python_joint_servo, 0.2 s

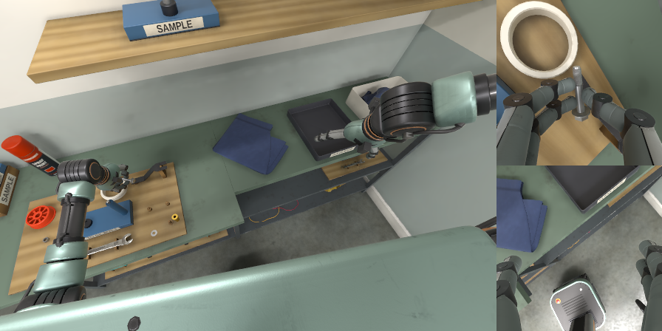R joints -20 126 142 -117 47 14, 418 -339 1127, 40 -12 -91, -43 -90 -7, 126, tips 0 -75 146, 12 74 147, -12 74 147. L joints 8 24 92 21 -75 155, 556 388 903, 41 5 -91, 82 -45 35, 4, tips 0 11 145, 12 -12 146, -12 -9 146. Torso joints 827. Base. Camera 121 -12 1574, 52 -9 -85, -17 -99 0
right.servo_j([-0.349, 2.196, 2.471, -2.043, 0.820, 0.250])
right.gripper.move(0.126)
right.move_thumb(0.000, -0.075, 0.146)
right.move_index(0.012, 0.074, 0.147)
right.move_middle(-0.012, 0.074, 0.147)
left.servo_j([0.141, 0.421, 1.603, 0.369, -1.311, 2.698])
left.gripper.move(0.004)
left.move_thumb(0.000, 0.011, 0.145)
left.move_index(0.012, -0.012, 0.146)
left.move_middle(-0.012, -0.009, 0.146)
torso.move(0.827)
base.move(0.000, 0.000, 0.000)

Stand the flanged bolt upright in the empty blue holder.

right.servo_j([-0.350, 2.197, 2.470, -2.043, 0.819, 0.251])
left.servo_j([0.048, 0.491, 1.619, 0.383, -1.027, 2.567])
left.gripper.move(0.000)
left.move_thumb(0.000, 0.004, 0.142)
left.move_index(0.012, -0.007, 0.144)
left.move_middle(-0.012, -0.002, 0.143)
